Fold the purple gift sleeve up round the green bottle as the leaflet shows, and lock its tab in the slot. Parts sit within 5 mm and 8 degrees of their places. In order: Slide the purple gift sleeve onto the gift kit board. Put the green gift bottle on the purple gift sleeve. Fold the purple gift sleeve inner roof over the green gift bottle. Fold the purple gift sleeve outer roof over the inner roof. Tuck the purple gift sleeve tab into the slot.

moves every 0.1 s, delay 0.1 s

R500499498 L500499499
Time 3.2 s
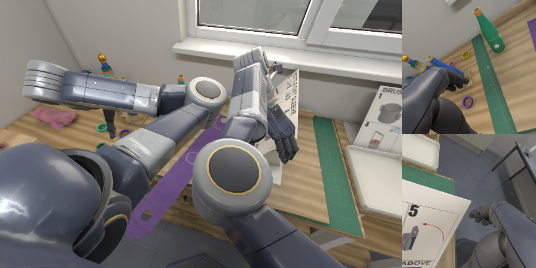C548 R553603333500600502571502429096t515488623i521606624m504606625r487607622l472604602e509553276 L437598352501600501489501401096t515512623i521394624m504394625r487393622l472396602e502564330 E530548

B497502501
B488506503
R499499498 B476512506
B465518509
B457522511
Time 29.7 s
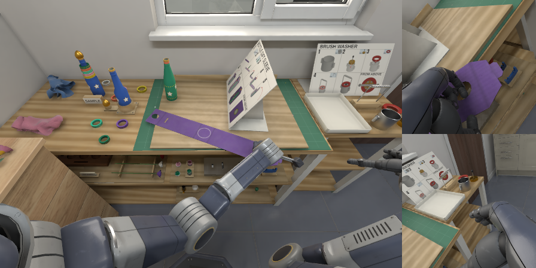C549 R617601316484564575598500522096t515488623i521606624m504606625r487607622l472604602e556632257 L566663353500600500461500408021t516478607i517429608m506455563r490457556l478458551e495612278 E507549

Lt499505500m500500506r500501503l500501503
Lt500503500m500500506r500502506l501502505
Lm500500506l500501503
Lm500501505
Lm500501504r500500502l500500502
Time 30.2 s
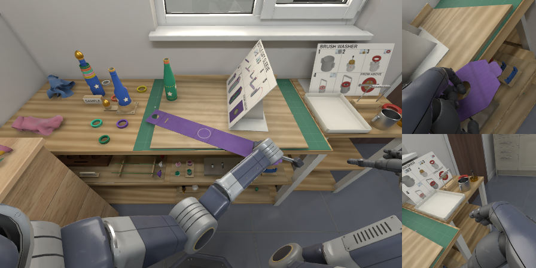C549 R617601316484564575598500522096t515488623i521606624m504606625r487607622l472604602e556632257 L566663353500600500461500408030t515484607i516422608m506456571r490459562l478460556e495612278 E507549

Lr500500502
L499498499r500500502
L499495499r500500502l500500502
L499489499
L499483499r500501501
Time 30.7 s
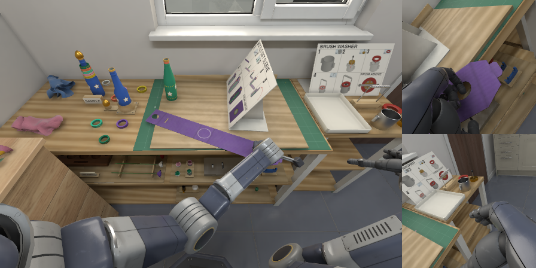C549 R617601316484564575598500522096t515488623i521606624m504606625r487607622l472604602e556632257 L566661353500600500461500408030t516484607i516422608m506457574r490459565l478460559e495612278 E507549

L494477499501499500500l501501501
L486474499502499499500
L474476499504499499500
R498499499 L463479499506499499500
R493500502500499500500 L455481499508498499500
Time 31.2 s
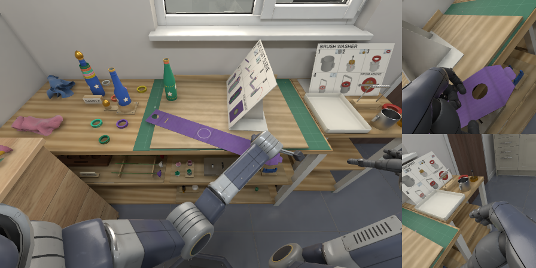C549 R617601316483564575598500522096t515488623i521606624m504606625r487607622l472604602e556632257 L558649353501600505462505408030t516484607i516422608m506457574r490460566l479461560e489619274 E507549

R486500505 L450483500508498498500
R476502510500497500500 L449484500508498498500
R466503516500496500500 L449484499508497499500
R459504519500495500500 L449484499508497499500
R455504520500494500500 L449484500509498498500
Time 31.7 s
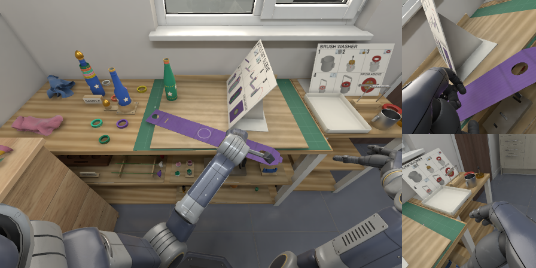C549 R605603323480564574596500527096t515488623i521606624m504606625r487607622l472604602e552634249 L532640353504598521467521408030t516484607i516422608m506457574r490460566l479461560e472630265 E507549

R454504521500494500500 L449484500509498498500
R454504521500494500500 L450484499508498498500
R454505521500494500500 L450484499508498499500
R454505521501494500500 L450484499508497499500
R454505521501494500500 L451484499508497498500
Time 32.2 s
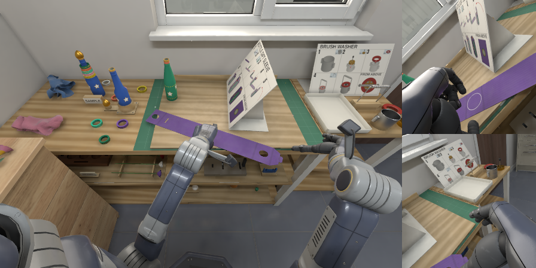C549 R580605335472565571593500537096t515488623i521606624m504606625r487607622l472604602e551634242 L504631354506593537471537412030t516484607i516422608m506457574r490460566l479461560e457634255 E507549

R455505521500494500500 L451484499509498498500
R455504521500494500500 L450484500509498498500
R454504521500494501500 L450484500508497498500
R455504521500494501500 L451484499508497498500
R455505521500494500500 L451484499509498499500
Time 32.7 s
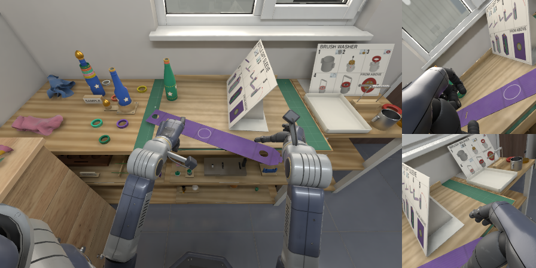C549 R554608347464564567588500547096t515488623i521606624m504606625r487607622l472604602e549634247 L477621355508585551477552418030t516484607i516422608m506457574r490460566l479461560e448634245 E507549

R457505520500495500500 L453485499508498499500
R460504518500495500500 L456486499507498498500
R469502514501496500500 L466489499506498498500
R480502509501497500500 L478492499504499499500
R490501504 L489496499502500500500
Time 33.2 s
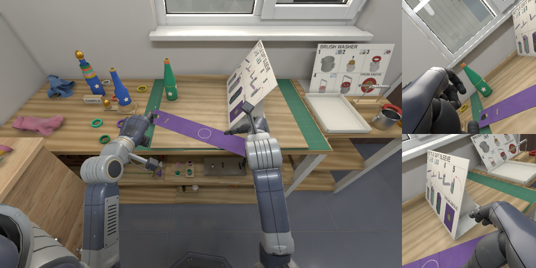C549 R534611357458564564584500555096t515488623i521606624m504606625r487607622l472604602e545632253 L455614355509578562482563424030t516484607i516422608m506457574r490460566l479461560e449634241 E507549

hold
hold
L501499499
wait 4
R501499499 L501500499
hold
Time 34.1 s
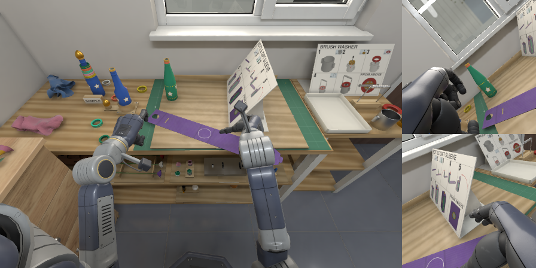C549 R532611358458564564583500555096t515488623i521606624m504606625r487607622l472604602e545632254 L453614356509577563481564425030t516484607i516422608m506457574r490460566l479461560e449634241 E507549

hold
R501500499
B504504501
B511511504
B519521506
R497501502499500500500 B527529509
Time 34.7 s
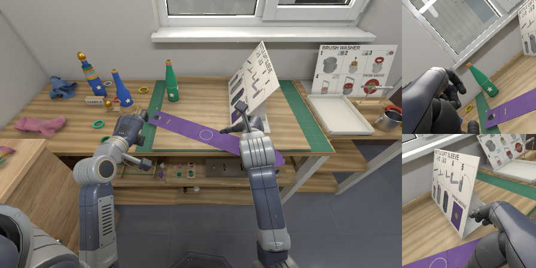C549 R532611359457564564583500556096t515488623i521606624m504606625r487607622l472604602e544632255 L452613356508577563481564425030t516484607i516422608m506457574r490460566l479461560e447634242 E507549

R496500502 B535536511
L498501501 B539541512
B541545513
B542545514
B541543513
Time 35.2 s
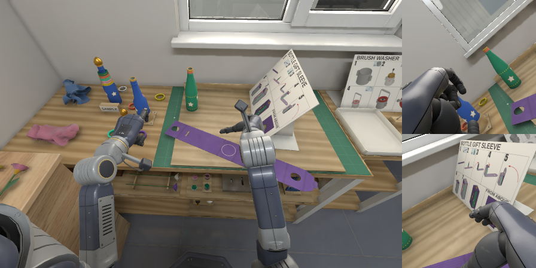C549 R532611358457564563583500555096t515488623i521606624m504606625r487607622l472604602e545632254 L453614356509577563481564425030t516484607i516422608m506457574r490460566l479461560e449634241 E507549

B537539512
B532534510
B526527508
B518519506
B509510503
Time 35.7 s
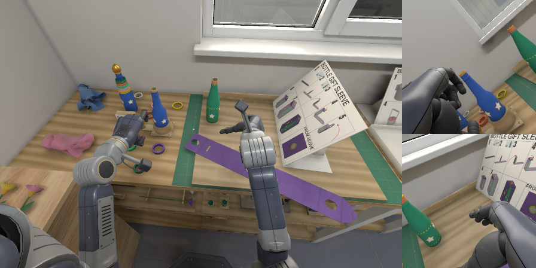C549 R533611357457565563583500555096t515488623i521606624m504606625r487607622l472604602e546632252 L453614355509577563481563425030t516484607i516422608m506457574r490460566l479461560e449634239 E507549

hold
hold
hold
hold
hold
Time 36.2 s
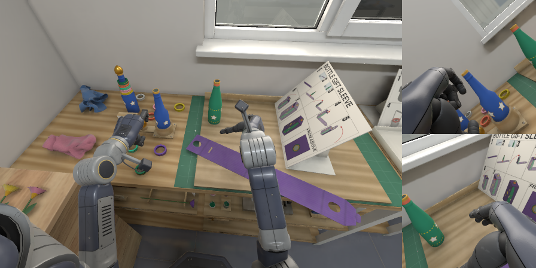C549 R532611358457564564583500555096t515488623i521606624m504606625r487607622l472604602e544632254 L453613356509577563481564425030t516484607i516422608m506457574r490460566l479461560e448634241 E507549

hold
hold
hold
hold
R500500500
R499502506
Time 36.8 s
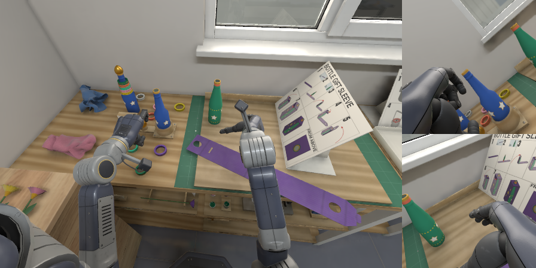C549 R532611358457564563583500555096t515488623i521606624m504606625r487607622l472604602e545632254 L453613356509577563481564425030t516484607i516422608m506457574r490460566l479461560e449634241 E507549

R499504513
R498509524
R496513533500499500500
R495515539
R494516543
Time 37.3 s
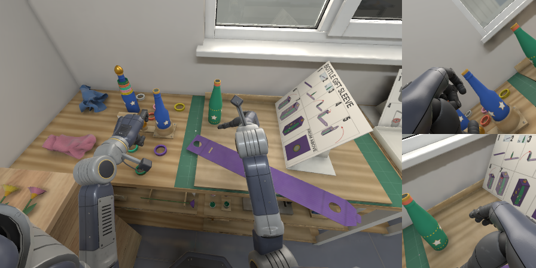C549 R531616371457565563583501556096t515488623i521606624m504606625r487607622l472604602e542629262 L453614356509577563481564425030t516484607i516422608m506457574r490460566l479461560e449634241 E507549

R495516544501499500500
R495516543
R495515541
R495513537
R497509527500499500500
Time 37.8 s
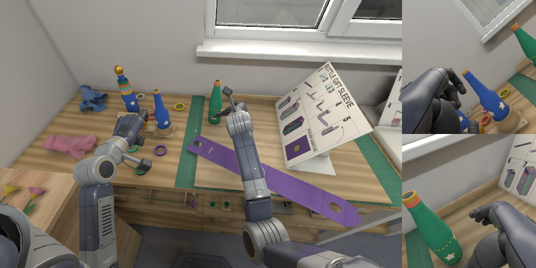C549 R528625395456564562582500557096t515488623i521606624m504606625r487607622l472604602e539621276 L453614355509577563481564425030t516484607i516422608m506457574r490460566l479461560e449634240 E507549

R498506516
R499502507
hold
hold
hold
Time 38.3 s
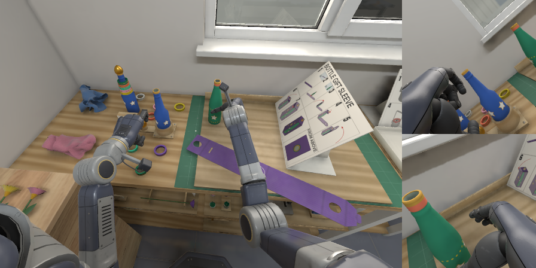C549 R527627401455565562581500558096t515488623i521606624m504606625r487607622l472604602e539619279 L453614355509577563481564425030t516484607i516422608m506457574r490460566l479461560e449634240 E507549

R499503502t500504501i500496501m500496500r500496500l500497502
R496506505m500495500r500495500
R493509508i500494501m500495500r500495500l500497502
R491511511t500505500i500495500m500495500r500495500l500496502
R490513513t500506501i500498500m500499500r500496500
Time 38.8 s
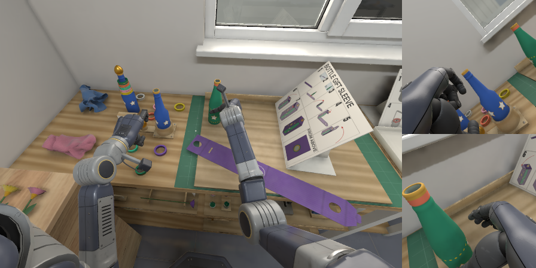C549 R524632405455565562581500558092t515493624i521598626m504600625r488600622l472600604e538617282 L453614355509577563481564425030t516484607i516422608m506457574r490460566l479461560e449634240 E507549

R490514514t500520502i500491501m500495500
R490514513t500507501i500496501m500498500
R492512511t500516501i500491501m500494500
R494508507t500490498i500505499m500501500
R497505504i500505499m500501500
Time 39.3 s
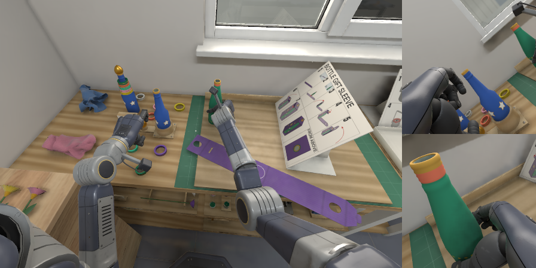C549 R519639412455565562581500558070t515508626i521591626m504595625r488598622l472598606e536611288 L453614355509577563481564425030t516484607i516422608m506457574r490460566l479461560e449634240 E507549

R499502502
hold
hold
hold
Rt500507500i500496500m500495500r500495500l500499500
hold
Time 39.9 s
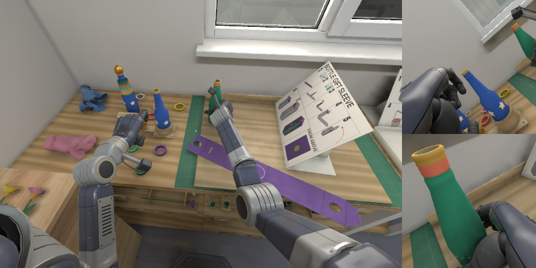C549 R519640413455565562581500558083t515498624i521596626m504596625r488597622l472598606e536610289 L453614355509577563481564425030t516484607i516422608m506457574r490460566l479461560e449634240 E507549

Rt500507500i500496500m500495500r500495500
Rt500507500i500496500m500495500r500495500l500493503
Rt500507500i500496500m500495500r500495500l501485504
Rt500506500i500496500m500495500r500495500
Rt500505500i500496500m500495500r500495500
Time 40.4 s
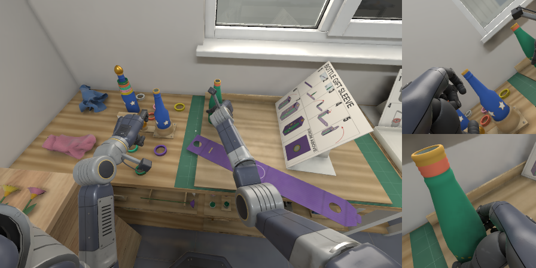C549 R519640413455565562581500558064t515509624i521589626m504588625r488588622l473584609e536610289 L453614355509577563481564425030t516484607i516422608m506457574r490460566l479461560e449634240 E507549

Rt500505500i500496500m500495500r500495500l500496500
Rt500499500i500496500m500495500r500495500l500497500
Rt500499500i500496500m500501500r500495500l500497500
Ri500495500m500501500r500495500l500497500
Rr499500500l500497500
Rt500505500i500499500m500498500r500499500l500503500
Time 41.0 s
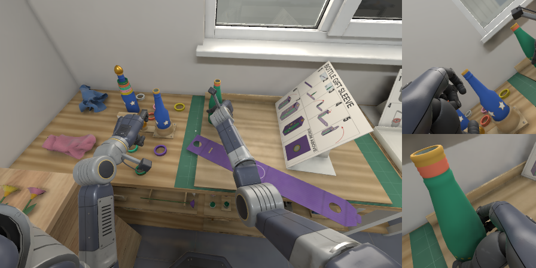C549 R519640413455565562581500558061t515509624i521583626m504586625r487582622l473577610e536610289 L453614355509577563481564425030t516484607i516422608m506457574r490460566l479461560e449634240 E507549

Rt500512500i500497500m500497500
Rt501518498i500493499m500495499r500498500
Rt501518498i500491499m500495499r500497500
Rt501518498i500489499m500493499l500499500
Rt500517498
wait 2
R500497498
R500494498
R498489497501499500500
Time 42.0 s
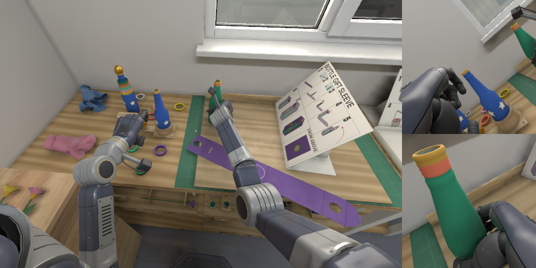C549 R518639413455565562581501558057t515512624i521582625m504585625r487583622l473580610e536610288 L453614355509577563481564425030t516484607i516422608m506457574r490460566l479461560e449634240 E507549

R495485495501497500500
R489485490500494500500
R483486484500491500500
R477490479500488500500
R473494476500486500500
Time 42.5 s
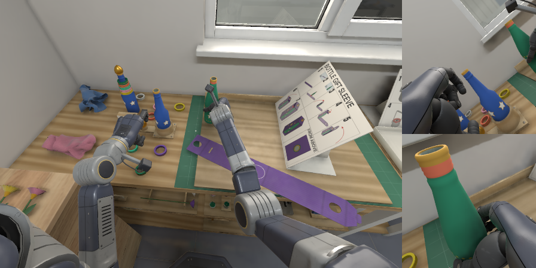C549 R510633406448565555573500569057t515512624i521582625m504585625r487583622l473580610e535614284 L453614355509577563481564425030t516484607i516422608m506457574r490460566l479461560e449634240 E507549

R473496477500486500500
R477497480501488500500
R484498485501491501500
R490499490500494501500
R495498495500497500500
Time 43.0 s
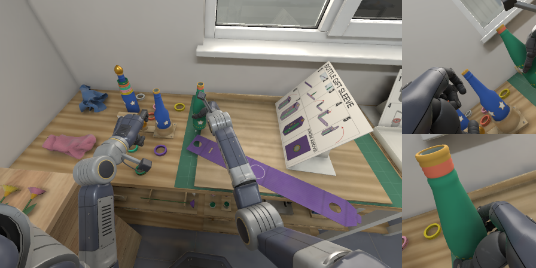C549 R499632397437564545558500581057t515512624i521582625m504585625r487583622l473580610e536619278 L453614355509577563481564425030t516484607i516422608m506457574r490460566l479461560e449634240 E507549

hold
hold
hold
B497499496
B487496486
B473492472
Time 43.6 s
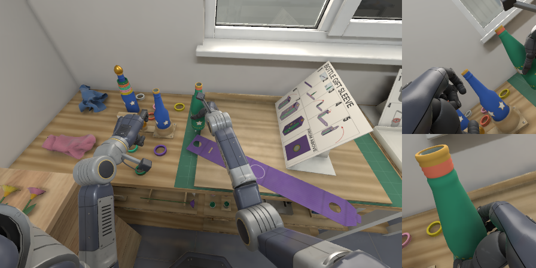C549 R498632396437565544557500582057t515512624i521582625m504585625r487583622l473580610e537619276 L453614355509577563481563425030t516484607i516422608m506457574r490460566l479461560e449634238 E507549

B460488459
B450485449
B445484443
Rt501518498i499490499r501496499 B444485442
B447486445
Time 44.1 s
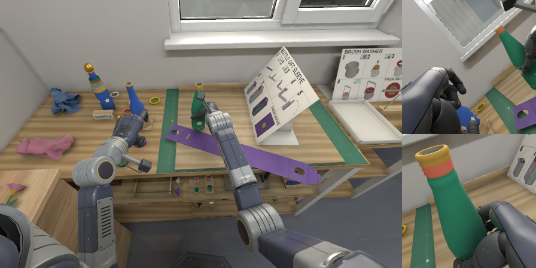C549 R498632396437564544557500582057t515512624i521582625m504585625r487583622l473580610e537619274 L453613355509577563481564425030t516484607i516422608m506457574r490460566l479461560e449634238 E507549

B454487451
B465490462
B477493475
hold
hold
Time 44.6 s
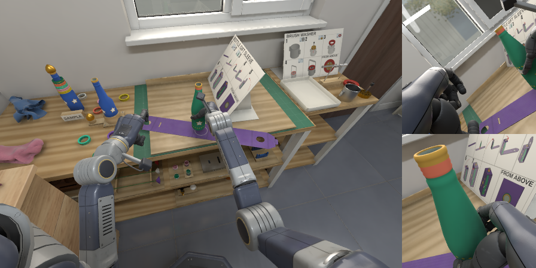C549 R498632398437564544557500582057t515512624i520582625m504584625r488582621l473580610e536619280 L453613356508577563481564425030t516484607i516422608m506457574r490460566l479461560e448634242 E507549

hold
hold
hold
hold
hold
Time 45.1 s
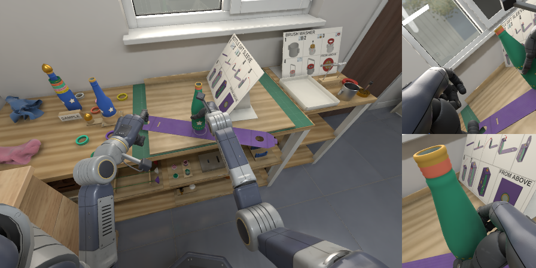C549 R498632397437564544557500582057t515512624i520582625m504584625r488582621l473580610e536619278 L453614355509577563481564425030t516484607i516422608m506457574r490460566l479461560e449634240 E507549

hold
hold
hold
R501500498 L498503504498500500500
R502503498 L494509512495500501500
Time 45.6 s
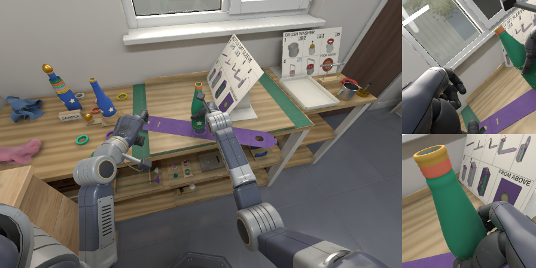C549 R498632397437564544557500582057t515512624i520582625m504584625r488582621l473580610e536619278 L453614356509577563481563425030t516484607i516422608m506457574r490460566l479461560e450634242 E507549

R504506498499500499500 L489518522491500501500
R505508498 L485525531487499502500
R504509498 L482528536485499502500
R503508498 L482529537484500502500
R502505498499500500500 L482529538484500502500
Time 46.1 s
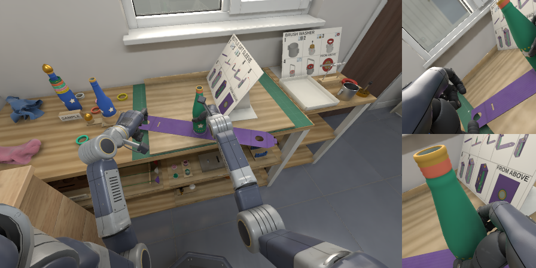C549 R500637396438565543557500582057t515512624i520582625m504584625r488582621l473580610e537620277 L445627371506590544480544413030t516484607i516422608m506457574r490460566l479461560e459632268 E507549

R501504498 L482529538484499503500
R500503499 L481530538484499503500
R500502499 L481530538484499502500
L482529537485499502500
L484527534487499503500
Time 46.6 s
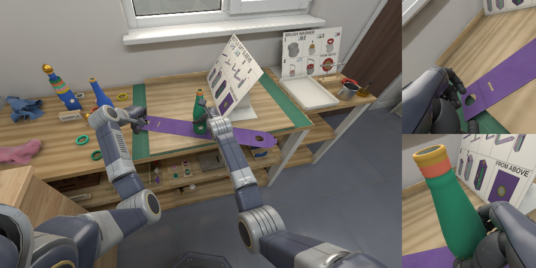C549 R500639396438566543557501582057t515512624i520582625m504584625r488582621l473580610e537620277 L435645392503599514480514403030t516484607i516422608m506457574r490460566l479461560e457618296 E507549

L487520525491499503500
L492512516494499502500
L497506507
hold
hold
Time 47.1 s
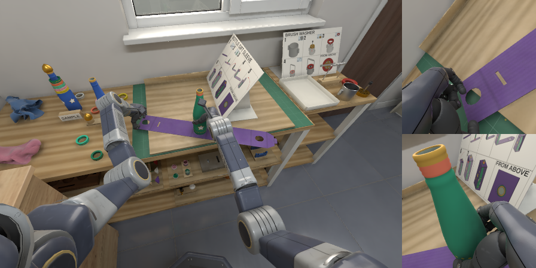C549 R500639396438566543557501582057t515512624i520582625m504584625r488582621l473580610e537620277 L430653401500600500480500402030t516484607i516422608m506457574r490460566l479461560e452610306 E507549

hold
L500501499
L500505499
L500509499
L501512498
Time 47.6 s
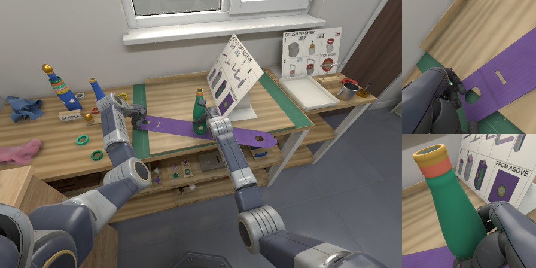C549 R500639396438566543557501582057t515512624i520582625m504584625r488582621l473580610e537620277 L430655401500600500480500402030t516484607i516422608m506457574r490460566l479461560e452610305 E507549

L501512498
L501512499
L501510499
L501507499
L501505499
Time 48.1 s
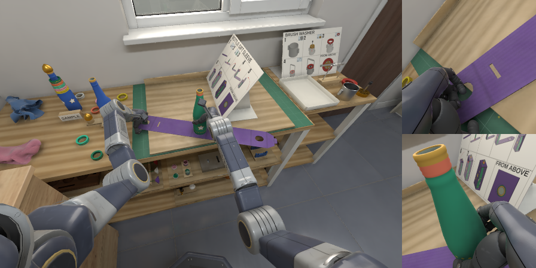C549 R500639396438566543557501582057t515512624i520582625m504584625r488582621l473580610e537620277 L430662401500600500480500402030t516484607i516422608m506457574r490460566l479461560e451611304 E507549

L500502499
L500500499
hold
L501499499
hold
Lt501497500i501504500
Lt501495500i501505500
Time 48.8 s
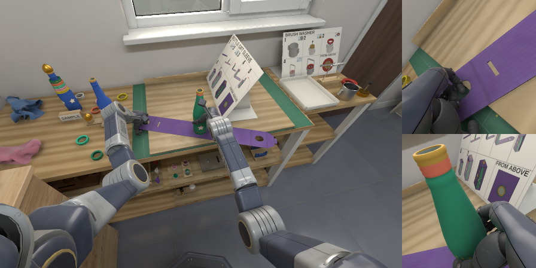C549 R500639396438566543557501582057t516512624i520582625m504584625r488582621l473580610e537620277 L430663401500600500480501402030t516484607i516422608m506457574r490460566l479461560e451611304 E507549

Li501505500
Lt500496500i500505500
Li500505500
Lt500498499i500505500
Li500501500
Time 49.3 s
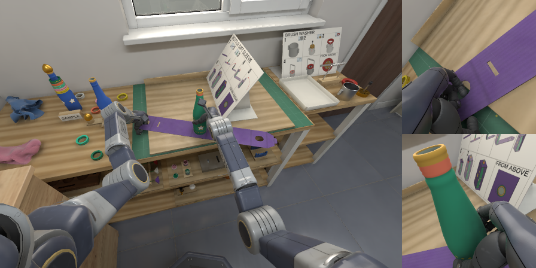C549 R500639396438566543557501582057t515512624i520582625m504584625r488582621l473580610e537620277 L430663401500600500480500402019t516478607i517430608m506457574r490460566l479461560e451611304 E507549

Lt500501499i500501499
Lt500498499i500503498l500499499
Rt499518498i501491500m500495500r500497500 Lt501495499i501506498m500500497r500500497l500500497
Lt501493499i501507498l501500497
Lm500500497r500500497l501500497
Lt500493498i501507498m500500497r500500497l501499497
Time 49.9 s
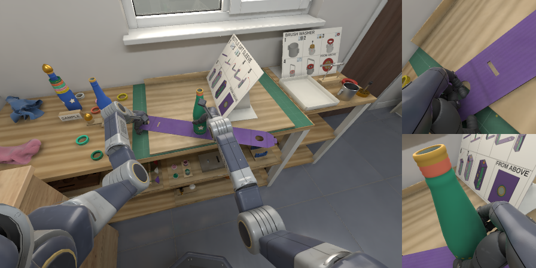C549 R500639396438566543557501582057t515512624i521582626m504585626r488582621l473580610e537620277 L430663401500600500480500402017t517477606i517432607m506457571r490460563l479461557e451611304 E507549

Li501508498m500500497r500500497
Lm500500497r500500497l500500498
Lm500500497r500500497l500500498
hold
Lm500500497r500499498l500499498
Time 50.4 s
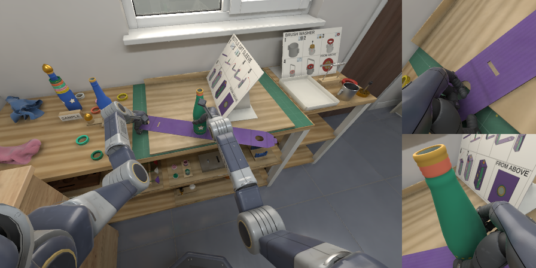C549 R500639396438566543557501582057t515512624i522582626m504585626r488582621l473580610e537620277 L430663401500600500480500402016t517476606i517432608m506456566r491460558l479460553e451611304 E507549

L502498499
hold
Lm500499498r499499499l500499499
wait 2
L501497499t500495498i501508497r500498499
L501495499500500501500t500496498i501507497
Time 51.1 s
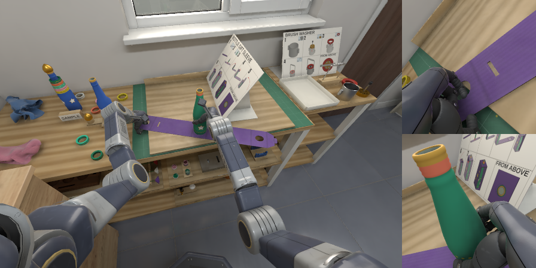C549 R500639396438566543557501582057t515512624i522582626m504585626r488582621l473580610e538620277 L430663401500600500480500402017t517475606i517432608m506455563r490459557l478459551e451611304 E507549

L502490499500500502500
L502485499500500503500
L503478498501500504500i501506498
L504472498501500505500t500497499
L507466498501501506500
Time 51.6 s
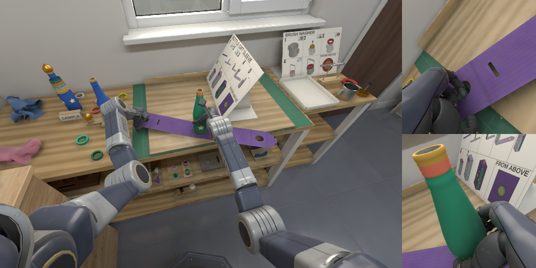C549 R500639396438566543557501582057t515512624i522582626m504585626r488582621l473580610e538620277 L430655401495600502481501402017t517476606i517432608m506455563r490457556l478459551e454612304 E507549

Rt500518497i499490499m500494499 L510460497501500507500e512496503
L515458496501500508500e515495503
L518457496501500508500
L522458495501500508500
L525460495501500508500
